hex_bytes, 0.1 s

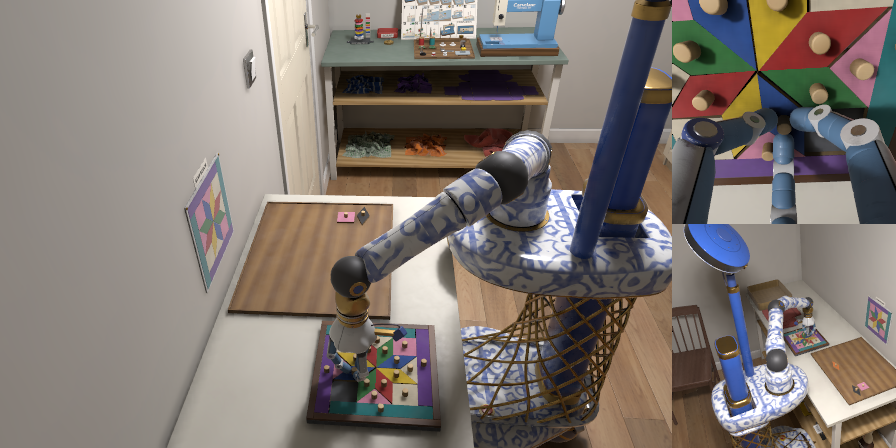R -3 883 710, 0 100 0, -63 0 -78, 13, tips 0 -15 146, 13 7 146, -13 7 146. Base. Camera 1717, -3 59 81, 100 5 0

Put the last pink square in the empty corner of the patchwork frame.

7F87F77BA800800800E01800800800800800800800800800800800800
